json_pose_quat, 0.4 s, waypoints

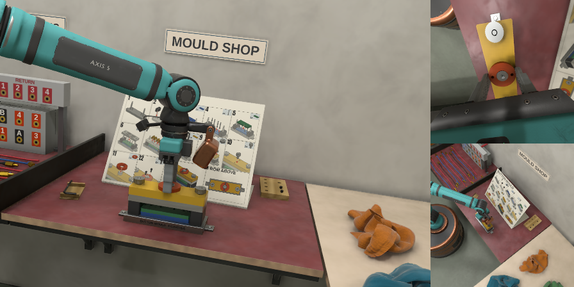R 569 -327 104, 0 0 -100, 91 41 0, 55. Base. Camera -195 -816 444, 87 43 -24, 47 -88 11
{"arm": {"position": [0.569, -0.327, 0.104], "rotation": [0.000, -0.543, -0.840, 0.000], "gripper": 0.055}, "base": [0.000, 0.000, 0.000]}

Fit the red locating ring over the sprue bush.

{"arm": {"position": [0.569, -0.326, 0.103], "rotation": [0.001, -0.543, -0.840, 0.001], "gripper": 0.070}}
